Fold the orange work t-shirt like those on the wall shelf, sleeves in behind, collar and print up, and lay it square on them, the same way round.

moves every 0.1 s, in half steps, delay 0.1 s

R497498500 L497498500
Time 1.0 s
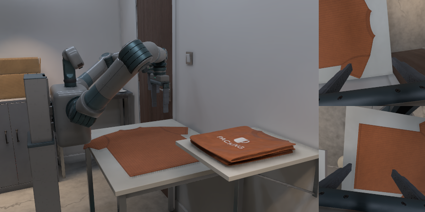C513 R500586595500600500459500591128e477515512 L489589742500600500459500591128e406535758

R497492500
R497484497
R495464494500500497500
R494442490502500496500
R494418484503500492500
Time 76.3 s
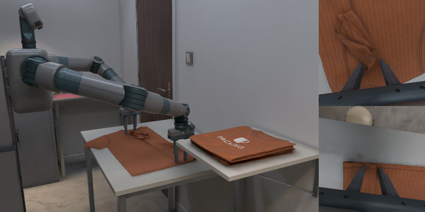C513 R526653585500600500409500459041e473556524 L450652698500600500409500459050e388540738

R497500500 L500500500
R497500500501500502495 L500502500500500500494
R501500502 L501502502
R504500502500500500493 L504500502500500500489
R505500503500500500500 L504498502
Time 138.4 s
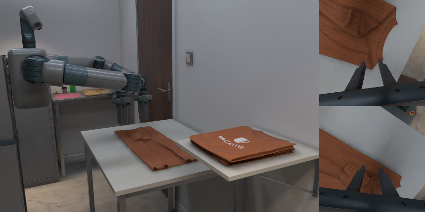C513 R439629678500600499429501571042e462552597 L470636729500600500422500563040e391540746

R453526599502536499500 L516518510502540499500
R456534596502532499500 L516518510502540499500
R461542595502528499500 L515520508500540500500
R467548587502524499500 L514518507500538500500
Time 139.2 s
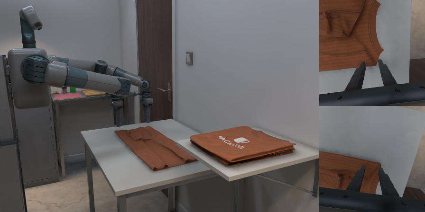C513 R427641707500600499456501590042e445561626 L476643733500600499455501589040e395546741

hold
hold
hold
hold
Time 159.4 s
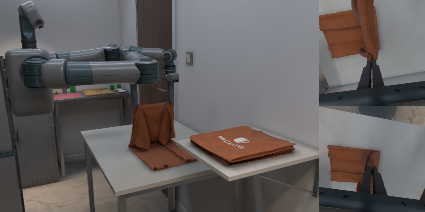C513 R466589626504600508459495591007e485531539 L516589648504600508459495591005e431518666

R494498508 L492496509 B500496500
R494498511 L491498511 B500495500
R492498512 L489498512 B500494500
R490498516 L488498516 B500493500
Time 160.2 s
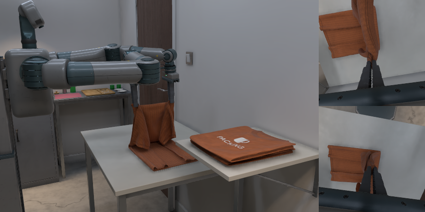C513 R466589625504600508459495591007e486531539 L516589648504600508459495591005e431518667

R487498525 L484496524 B500489500
R485498526 L484496524 B500488500
R484498527 L484498527 B500488500
R482498529 L482498529 B500487500
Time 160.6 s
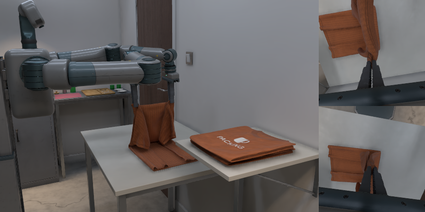C513 R466589625504600508459495591007e487531539 L516589648504600508459495591005e431517667

R484498530 L482498531 B500487500
R482498531 L481498533 B500486500
R484498533 L481498533 B500485500
R482498534 L480498535 B500484500
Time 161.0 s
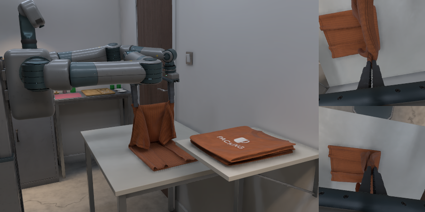C513 R466589625504600508459495591007e488531540 L516589648504600508459495591005e432517667

R480498535 L482498534 B500484500
R480498535 L480498535 B500484499
R480498538 L479498537 B500484499
R480498538 L479498540 B500483500
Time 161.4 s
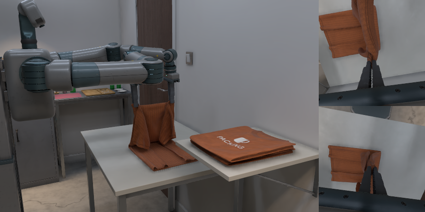C513 R466589624504600508459495591007e490531540 L517589647504600508459495591005e432516667

R479498540 L479496540 B500483500
R479498540 L479498540 B500482500
R479498540 L479496540 B500482500
R479498540 L477498541 B500481500
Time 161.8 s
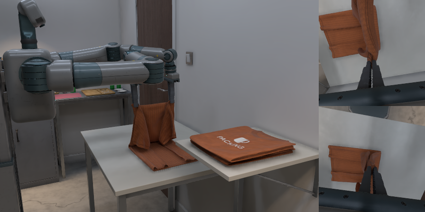C513 R466589625504600507459495591007e490531540 L517589647504600508459495591005e432516666

R479498540 L477498541 B500482500
R477498541e481492543 L477498541 B500482500
R479498542e481496543 L477498541 B500482500
R477496544e480494541 L479496542 B500481500
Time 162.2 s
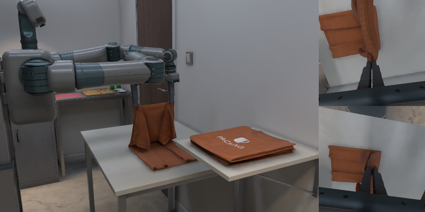C513 R466589624504600507459495591007e491531540 L517589647504600508459495591005e431516665

R480496541 L479496542 B500481500
R479498540 L479498540 B500481500
R479498540 L479498540 B500482500
R479498540 L479496540 B500482500
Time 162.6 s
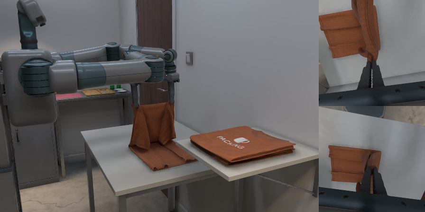C513 R466589624504600507459495591007e491530540 L517589647504600508459495591005e431516663

R479498540 L477498541 B500482500
R479498540 L479498540 B500482500
R480496538 L480496538 B500482499
R482496537 L480496535 B500483499
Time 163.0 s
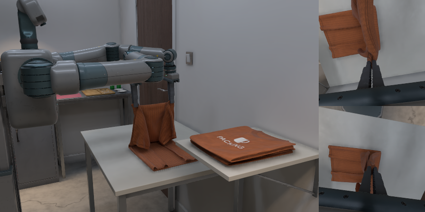C513 R466589625504600507459495591007e490530539 L517589647504600508459495591005e430516661

R480496535 L480496535 B500483500
R482498534 L480498535 B500484500
R480498535 L480498535 B500484500
R482498534 L482498534 B500485500
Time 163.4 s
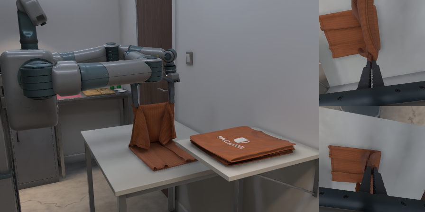C513 R466589624504600507459495591007e489530539 L517589647504600508459495591005e430516658

R482498531 L482496531 B500485500
R484498530 L484496530 B500485500
R485498529 L482496529e488498510 B500486500
R485496529 L484496527 B500487500
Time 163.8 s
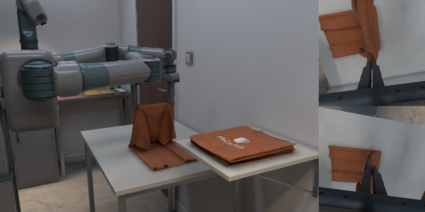C513 R466589624504600507459495591007e488530538 L517589647504600507459495591005e430516655

R484496527 L485498526 B500488500
R485498526 L485498526 B500488500
R487498522 L487498525 B500489500
R489498520 L487498522 B500490500
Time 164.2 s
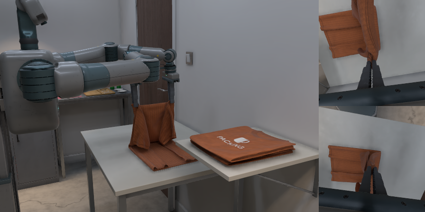C513 R466589625504600507459495591007e486529538 L517589647504600507459495591005e429515653

R489498518 L490498519 B500491500
R487498519 L489498518 B500491500
R488498516 L490498516 B500492500
R491496514 L491496514 B500493500
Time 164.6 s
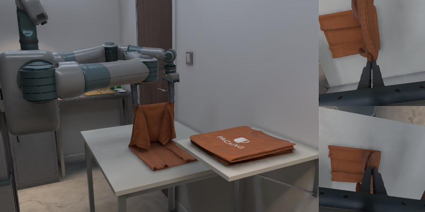C513 R466589625504600507459495591007e485529538 L517589647504600507459495591005e429515651

R492496512 L492496512 B500494500
R492496509e486494515 L491496511 B500495500
R495498507 L494496508 B500496500
R495498504 L494496505 B500496500
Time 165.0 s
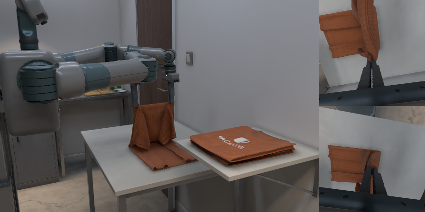C513 R466589625504600507459495591007e483529538 L516589648504600508459495591005e429516650

R495498504 L495498504
B500498500
hold
R497498500
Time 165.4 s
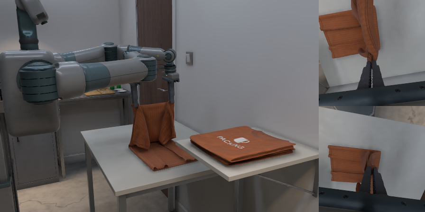C513 R466589625504600508459495591007e483528537 L517589648504600508459495591005e428516649

hold
hold
hold
hold
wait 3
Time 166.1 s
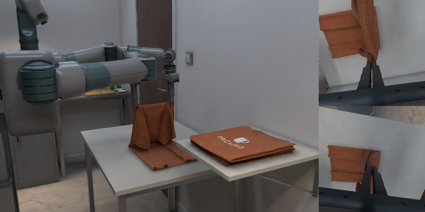C513 R466589625504600508459495591007e483528537 L516589648504600508459495591005e428516649

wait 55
R505498496 L499500493
R512500495 L502502487
R525504492502500499500 L509508479502500499500
R536510487504500499500 L513512470504500499500
R543516479 L517518461506500498500
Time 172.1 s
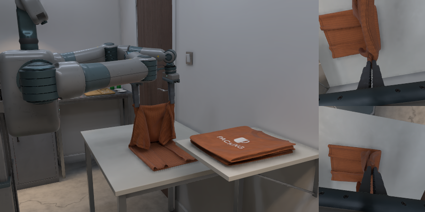C513 R468589625505600508459495591007e483529537 L517590646504600508459495591005e429516649

R542522472504500499500 L519524455
R535526464504498499500 L515528453504498499500
R528532459 L513532451504498499500
R524536455504500499500 L511534451
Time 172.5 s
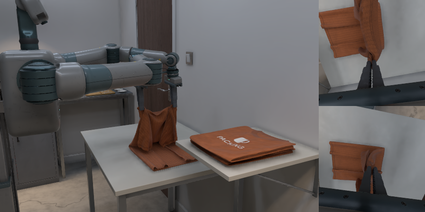C513 R475593621505599510458493591007e488531532 L520594640505599510458493591005e432517646

R522538452 L509536452503500497500
R520540450504500499500 L508538454503500497500
R517542453 L508538454
R513542454e529526457 L508538454504500499500
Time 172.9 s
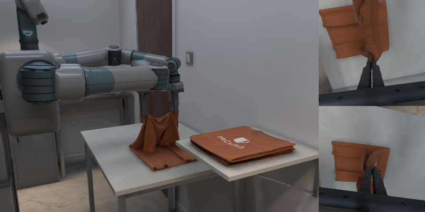C513 R479600614506599512458491590007e495536524 L522600633506599512458491590005e435520644

R510542454503500497500 L509540455504500499500
R509542452 L510540457504500499500
R506542452504500499500 L513540457
R506544452 L516540460503500497500
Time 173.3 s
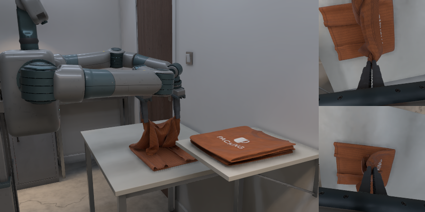C513 R481607607507599514458490590007e499540517 L524607626506599514458490590005e439523641

R505544454504500499500 L516542460503500497500
R503542458 L515540466504500499500
R503536460 L513534470
R501528470 L510526475
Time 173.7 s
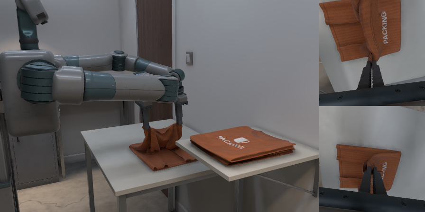C513 R482614600507598516458488590007e503545510 L527614620507598516458489590005e442527637

R502518477 L508518482502500499500
hold
hold
R497500497502500499500
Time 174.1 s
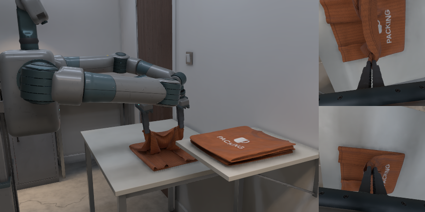C513 R482617597507598516458488590007e505548506 L528617618507598516458488590005e445529634

hold
hold
hold
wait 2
R499498496 L499498496
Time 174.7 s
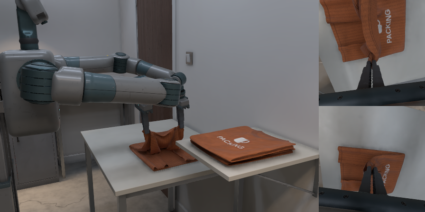C513 R482617597508598517458488590007e505548506 L528617618508598516458488590005e445529634

R500498494
hold
L500496497
hold
R499496498 L499496498
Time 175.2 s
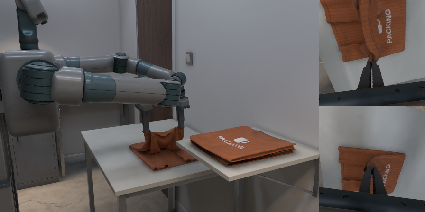C513 R482617597508598517458488590007e505548505 L528617618508598517458488590005e445529634

hold
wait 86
R500502494501500502500 L500502494
R501508489 L502508490503500500500
R503520479503498503500 L508518482504500502500
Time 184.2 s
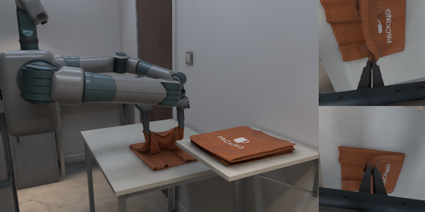C513 R482617597508598517458488590007e505548505 L528617617508598516458488590005e445529634

R505528472503498503500 L513528475
R508538464505498503500e513526460 L518536469505498503500
R510542460505500503500 L520542465505498503500
R510546457505500503500 L520544462505498503500
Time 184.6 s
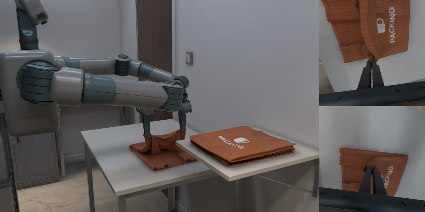C513 R483622593506598519457486589007e506551501 L531622614506598519458486589005e448532630

R512548455505500506500 L520546462505498503500
R510548457505498506500 L520546462505500503500
R511548458505498506500 L521546463505500503500
R513548460504498505500 L518548463507500505500
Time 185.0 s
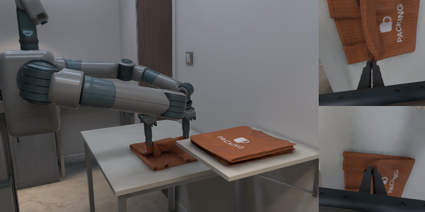C513 R485630586503598521458482589007e509556492 L534630608504598521457482589005e454537621

R513548460505500506500 L520548465507500505500
R513548460507500505500 L517548464507500505500
R514548461507500505500 L516548467507498505500
R512546465505500503500e502526451 L513548470
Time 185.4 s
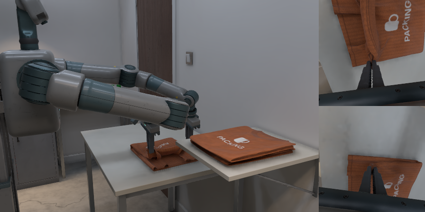C513 R488638580500597524458478588007e509562483 L538638603500597524458478588005e458544609

R511544470505498503500 L512544474507498502500
R507534475 L507536481506500500500
R504524483504500502500 L504524486
R502512490503500500500
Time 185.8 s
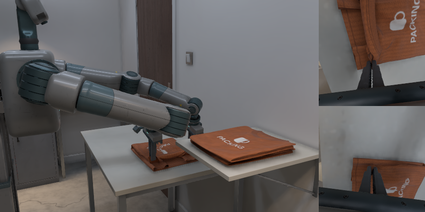C513 R490645575498596527458475587007e510566476 L540645599499596527457475587005e461551597

hold
hold
hold
L496498498
hold
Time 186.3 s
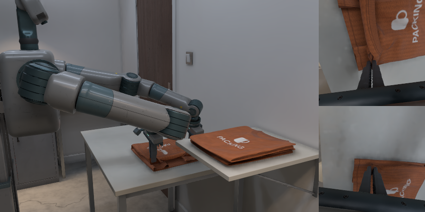C513 R490646574498596528458474587007e510568473 L540646598499596528458474587005e462553595

hold
hold
R497498503 L496498501
L494498502
R497498503
